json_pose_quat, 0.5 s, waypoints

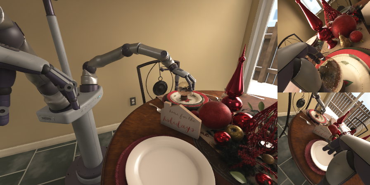R 397 -586 308, 0 -1 -100, 71 71 -1, 106, tips 16 -12 136, 28 115 137, 6 116 138, -18 116 134. L 781 88 97, 21 -13 -97, -81 54 -24, 96, tips 17 6 137, 27 -105 138, 6 -107 138, -16 -101 134. Camera 661 -787 439, -20 90 -39, 98 20 -6
{"right": {"position": [0.397, -0.586, 0.308], "rotation": [0.000, 0.382, 0.924, -0.003], "gripper": 0.106, "thumb": [0.016, -0.012, 0.136], "index": [0.028, 0.115, 0.137], "middle": [0.006, 0.116, 0.138], "ring": [-0.018, 0.116, 0.134]}, "left": {"position": [0.781, 0.088, 0.097], "rotation": [0.062, -0.468, 0.875, -0.106], "gripper": 0.096, "thumb": [0.017, 0.006, 0.137], "index": [0.027, -0.105, 0.138], "middle": [0.006, -0.107, 0.138], "ring": [-0.016, -0.101, 0.134]}}

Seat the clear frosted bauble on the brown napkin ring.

{"right": {"position": [0.397, -0.587, 0.308], "rotation": [0.000, 0.384, 0.923, -0.005]}, "left": {"rotation": [0.059, -0.468, 0.875, -0.105], "gripper": 0.080, "thumb": [0.017, -0.004, 0.139], "index": [0.027, -0.099, 0.139], "middle": [0.005, -0.103, 0.138], "ring": [-0.016, -0.100, 0.134]}}
